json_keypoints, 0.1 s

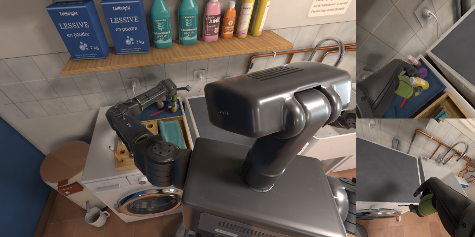R 426 -286 213, 0 18 -98, 100 1 1, 13, tips 15 27 125, 15 67 126, 6 44 74, -9 40 66, -21 39 60. L 596 362 107, 0 1 -100, -97 -25 0, 25, tips 15 -26 124, 23 -64 125, 7 -67 125, -10 -41 56, -22 -42 51. Base. Camera -166 101 788, 67 21 -72, 26 -96 -5
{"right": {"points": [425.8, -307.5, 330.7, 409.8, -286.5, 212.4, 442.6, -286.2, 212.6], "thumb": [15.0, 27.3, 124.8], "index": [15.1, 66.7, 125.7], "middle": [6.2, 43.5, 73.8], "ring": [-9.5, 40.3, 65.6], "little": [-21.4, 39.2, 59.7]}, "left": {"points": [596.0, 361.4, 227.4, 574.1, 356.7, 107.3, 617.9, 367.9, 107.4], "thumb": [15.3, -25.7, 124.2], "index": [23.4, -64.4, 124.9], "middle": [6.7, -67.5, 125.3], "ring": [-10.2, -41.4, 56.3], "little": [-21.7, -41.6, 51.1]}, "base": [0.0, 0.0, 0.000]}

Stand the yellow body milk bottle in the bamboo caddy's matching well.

{"right": {"points": [425.4, -307.0, 330.9, 409.7, -286.1, 212.7, 442.0, -285.8, 212.9], "thumb": [15.1, 27.4, 124.8], "index": [14.9, 66.3, 125.7], "middle": [5.8, 43.1, 73.5], "ring": [-9.5, 40.5, 65.6], "little": [-20.8, 39.2, 59.2]}, "left": {"points": [578.5, 391.9, 232.9, 564.0, 388.9, 112.9, 592.7, 396.7, 112.9], "thumb": [15.5, -33.6, 122.8], "index": [23.2, -61.2, 124.1], "middle": [6.5, -62.0, 123.4], "ring": [-10.3, -42.5, 55.7], "little": [-21.4, -41.6, 51.0]}, "base": [0.0, -0.1, 0.000]}
